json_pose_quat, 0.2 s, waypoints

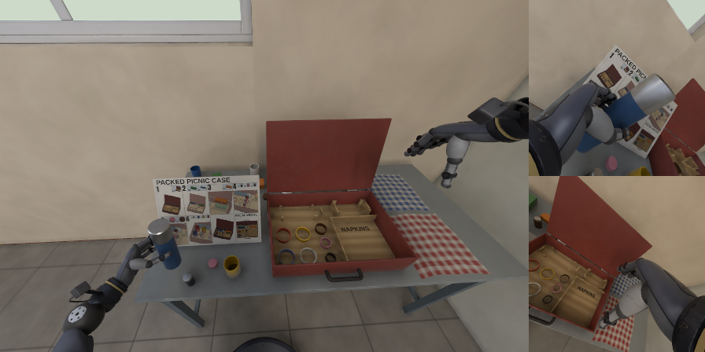R 449 -413 470, 0 0 -100, 100 0 0, 96, tips 15 -12 123, 21 106 124, 4 106 125, -13 107 122, -28 104 102. L 430 309 177, 49 -86 -16, -87 -49 -4, 51, tips 15 -14 124, 20 -80 125, 4 -80 125, -13 -79 122, -27 -76 109. Base. Head -3 42. Camera 134 -4 735, 75 -4 -67, -5 -100 0
{"right": {"position": [0.449, -0.413, 0.470], "rotation": [0.000, -0.707, -0.707, 0.000], "gripper": 0.096, "thumb": [0.015, -0.012, 0.123], "index": [0.021, 0.106, 0.124], "middle": [0.004, 0.106, 0.125], "ring": [-0.013, 0.107, 0.122], "little": [-0.028, 0.104, 0.102]}, "left": {"position": [0.430, 0.309, 0.177], "rotation": [0.313, 0.651, -0.398, 0.566], "gripper": 0.051, "thumb": [0.015, -0.014, 0.124], "index": [0.020, -0.080, 0.125], "middle": [0.004, -0.080, 0.125], "ring": [-0.013, -0.079, 0.122], "little": [-0.027, -0.076, 0.109]}, "base": [0.000, 0.000, 0.000], "head": [-0.048, 0.729]}

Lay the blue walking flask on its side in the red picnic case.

{"left": {"position": [0.441, 0.277, 0.189], "rotation": [0.276, 0.680, -0.434, 0.523], "gripper": 0.037, "thumb": [0.018, -0.059, 0.109], "index": [0.020, -0.055, 0.120], "middle": [0.004, -0.066, 0.121], "ring": [-0.012, -0.073, 0.121], "little": [-0.027, -0.074, 0.109]}}
